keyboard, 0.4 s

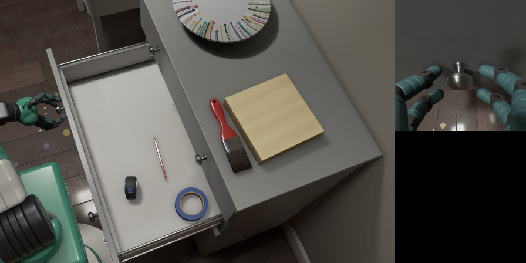R -351 1337 673, 72 58 38, 38 14 -92, 48, tips 19 -31 147, 18 32 147, -18 31 147, -18 -32 147. Camera 1964, 9 90 42, 99 -10 0

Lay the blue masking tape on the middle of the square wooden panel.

> a12 r30 s14 k1 x2
